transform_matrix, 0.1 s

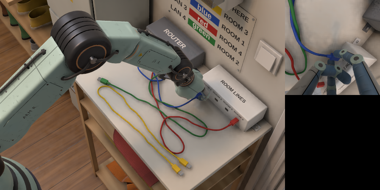R 643 79 41, 41 6 -91, 90 16 42, 21, tips 0 28 102, 13 4 147, -13 3 147. Base. Camera 156 -559 1149, 24 53 -82, 91 -42 0
matrix: -0.170 0.896 0.410 0.643 0.986 0.157 0.065 0.079 -0.006 0.415 -0.910 0.041; gripper: 0.021; thumb: 0.000 0.028 0.102; index: 0.013 0.004 0.147; middle: -0.013 0.003 0.147
base: 0.000 0.000 0.000

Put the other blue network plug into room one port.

matrix: -0.174 0.895 0.410 0.643 0.985 0.161 0.066 0.080 -0.006 0.415 -0.910 0.041; gripper: 0.006; index: 0.000 0.001 0.141; middle: -0.001 0.002 0.142
